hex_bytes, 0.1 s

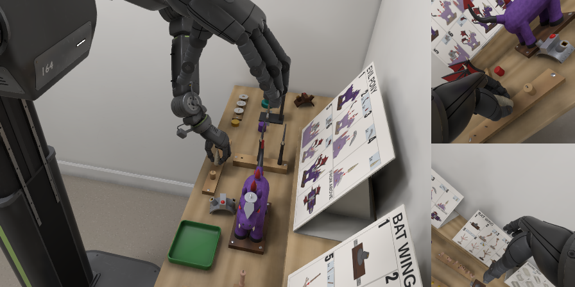R 18 193 351, 0 100 0, 97 0 -23, 81, tips 13 -10 103, 18 89 104, 3 90 105, -11 90 102, -24 88 86. L 17 752 881, 0 100 0, -98 0 22, 11, tips 13 -26 104, 20 -50 105, 6 -50 105, -8 -35 47, -18 -35 43. Base. Camera 796, 1 62 79, 100 -2 0

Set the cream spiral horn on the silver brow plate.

8008008008008008000008008008008008008008008008008008008008008008008A47BE73D7ED7FD728FFF800800800800800800800800800800800800800800800800800800
